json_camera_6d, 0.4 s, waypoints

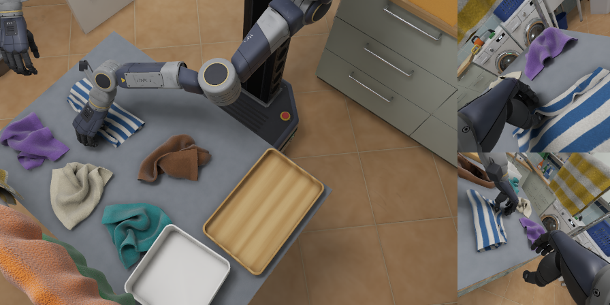R -578 -268 1171, 1 50 87, 6 86 -50, 50, tips 15 15 125, 21 79 125, 4 79 126, -12 80 122, -27 82 109. L -406 -62 1191, 0 37 93, 74 -62 25, 23, tips 15 -26 125, 21 -64 126, 4 -64 126, -12 -65 122, -27 -66 109. Base. Camera 1099, 0 -37 -93
{"right": {"position": [-0.578, -0.268, 1.171], "rotation": [0.998, -0.062, 0.021, 0.064, 0.864, -0.499], "gripper": 0.050, "thumb": [0.015, 0.015, 0.125], "index": [0.021, 0.079, 0.125], "middle": [0.004, 0.079, 0.126], "ring": [-0.012, 0.080, 0.122], "little": [-0.027, 0.082, 0.109]}, "left": {"position": [-0.406, -0.062, 1.191], "rotation": [-0.668, -0.690, 0.276, 0.744, -0.620, 0.250], "gripper": 0.023, "thumb": [0.015, -0.026, 0.125], "index": [0.021, -0.064, 0.126], "middle": [0.004, -0.064, 0.126], "ring": [-0.012, -0.065, 0.122], "little": [-0.027, -0.066, 0.109]}, "base": [0.000, 0.000, 0.000]}

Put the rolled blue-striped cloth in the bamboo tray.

{"right": {"position": [-0.578, -0.268, 1.171], "rotation": [0.998, -0.062, 0.021, 0.064, 0.864, -0.499], "gripper": 0.049, "thumb": [0.015, 0.015, 0.125], "index": [0.021, 0.080, 0.126], "middle": [0.004, 0.079, 0.126], "ring": [-0.012, 0.080, 0.122], "little": [-0.027, 0.081, 0.109]}, "left": {"position": [-0.406, -0.062, 1.192], "rotation": [-0.668, -0.690, 0.277, 0.744, -0.620, 0.250], "gripper": 0.014, "thumb": [0.015, -0.034, 0.123], "index": [0.021, -0.060, 0.124], "middle": [0.004, -0.063, 0.125], "ring": [-0.012, -0.058, 0.122], "little": [-0.028, -0.060, 0.109]}, "base": [0.000, 0.000, 0.000]}
